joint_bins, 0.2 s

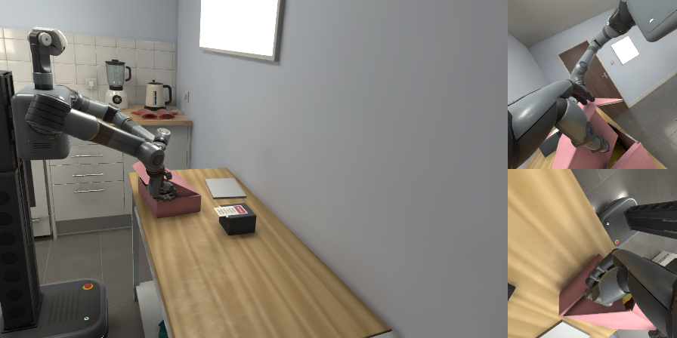R joints 61 106 -82 133 102 -36 -159, 492 -291 908, 77 40 -50, -60 15 -79, 4, tips 16 36 124, 24 57 125, 6 57 125, -14 58 121. L joints 51 54 -73 93 -22 56 82, 436 -22 944, -27 -59 -76, 16 75 -64, 83, tips 17 1 124, 28 -95 125, 6 -101 124, -17 -93 121. Torso joints 635. Base. Camera 254 -1597 1478, 38 87 -32, 92 -37 9

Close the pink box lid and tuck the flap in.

129 123 118 125 120 134 130 10 128 128 128 128 128 128 128 128 128 128 128 128 122 123 131 122 123 131 126 217 128 130 128 128 127 128 128 128 128 128 128 128 139 128 128 128
